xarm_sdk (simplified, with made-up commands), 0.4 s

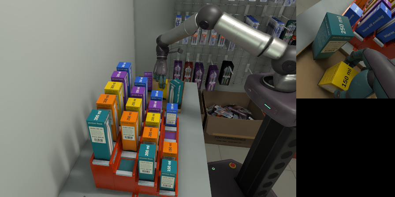R 454 -373 109, -4 -9 -99, 31 94 -10, 57, tips 15 11 125, 23 85 126, 6 80 125, -10 40 66, -21 39 59. Base. Camera 731 596 721, -16 -80 -59, -98 18 1
arm.set_servo_cartesian([454.5, -373.3, 109.2, -174.3, -0.3, 161.7])
arm.set_gripper_position(503)
arm.move_thumb(15.3, 10.7, 124.6)
arm.move_index(23.4, 84.8, 125.9)
arm.move_middle(6.0, 80.2, 125.3)
arm.move_ring(-9.6, 40.3, 65.9)
arm.move_little(-21.3, 38.5, 59.1)
base.move(0.0, 0.0, 0.0)

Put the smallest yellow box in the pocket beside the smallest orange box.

arm.set_servo_cartesian([454.6, -372.9, 106.2, -174.1, 0.0, 162.1])
arm.set_gripper_position(456)
arm.move_thumb(15.4, 11.2, 124.6)
arm.move_index(23.4, 78.8, 125.9)
arm.move_middle(6.0, 79.1, 125.4)
arm.move_ring(-9.7, 40.4, 65.1)
arm.move_little(-21.0, 38.6, 59.3)
